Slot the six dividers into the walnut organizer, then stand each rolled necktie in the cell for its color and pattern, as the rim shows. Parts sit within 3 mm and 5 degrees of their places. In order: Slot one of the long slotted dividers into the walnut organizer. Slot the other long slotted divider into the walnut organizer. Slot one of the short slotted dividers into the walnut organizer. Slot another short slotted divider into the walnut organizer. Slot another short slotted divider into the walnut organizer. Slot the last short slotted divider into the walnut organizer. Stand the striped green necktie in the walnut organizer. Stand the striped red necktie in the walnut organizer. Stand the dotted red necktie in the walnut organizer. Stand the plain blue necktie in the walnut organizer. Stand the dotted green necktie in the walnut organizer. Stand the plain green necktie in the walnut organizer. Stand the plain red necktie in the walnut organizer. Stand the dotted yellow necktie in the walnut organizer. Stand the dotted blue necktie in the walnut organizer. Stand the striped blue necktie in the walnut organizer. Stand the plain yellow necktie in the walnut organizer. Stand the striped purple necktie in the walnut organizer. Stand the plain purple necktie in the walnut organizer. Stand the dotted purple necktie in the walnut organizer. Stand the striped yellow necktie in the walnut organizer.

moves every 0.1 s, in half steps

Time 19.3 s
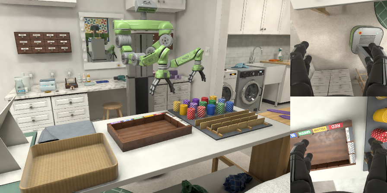C515 R521579560500600500596500528126t518426647i518574647m482574647r482426647e482531625 L613587690500600500404500472126t518574647i518426647m482426647r482574647e543550710

R497498501 L497498501
B503501496
B509502486
B518503472
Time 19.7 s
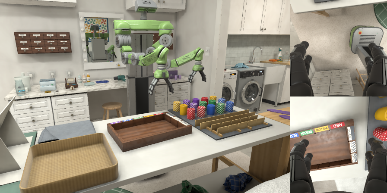C515 R518578558500600500597500526126t518426647i518574647m482574647r482426647e482531624 L613587685500600500403500475126t518574647i518426647m482426647r482574647e544550708

B527505458
B536506446
R500506494 B543507437
B547508430
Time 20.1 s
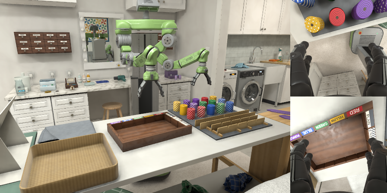C515 R498579540500600500600500509126t518426647i518574647m482574647r482426647e474531613 L613587650500600500400500491126t518574647i518426647m482426647r482574647e548550687

B549508426
R495498503 L497498503 B550507424
B550507425
B546507429
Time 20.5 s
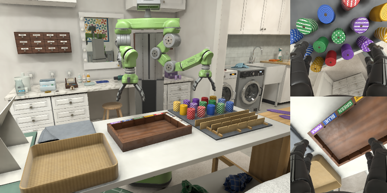C515 R467579523500600500599500487126t518426647i518574647m482574647r482426647e460531600 L604587605500600500401500513126t518574647i518426647m482426647r482574647e548550655

B541507436
B535506446
B528505458
B520504471
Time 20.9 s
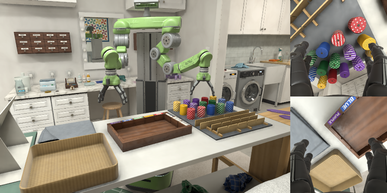C515 R445579515500600500596500472126t518426647i518574647m482574647r482426647e447531592 L592587576500600501404500528126t518574647i518426647m482426647r482574647e544550632

B510502485
hold
hold
hold
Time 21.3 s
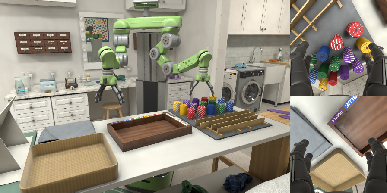C515 R442579515500600500596500471126t518426647i518574647m482574647r482426647e445531591 L590587574500600500404500529126t518574647i518426647m482426647r482574647e543550629

hold
hold
hold
hold
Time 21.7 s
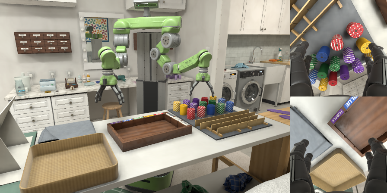C515 R442579514500600500596500471126t518426647i518574647m482574647r482426647e445531591 L590587573500600500404500529126t518574647i518426647m482426647r482574647e543550628

hold
hold
E503500
E521503
